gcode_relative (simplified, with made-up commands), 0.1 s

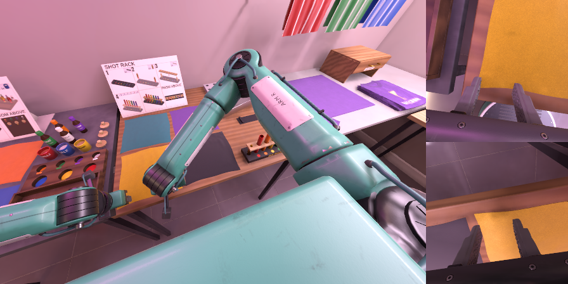R 401 48 860, 33 0 -94, 1 100 0, 46. L 405 243 860, 35 0 -94, 0 -100 0, 46. Base. Camera 126 -24 1419, 60 -22 -77, -35 -94 0

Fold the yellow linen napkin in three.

T1 G91 G1 X2.6 Y0.8 Z-5.9
T2 G91 G1 X2.0 Y-0.2 Z-5.2
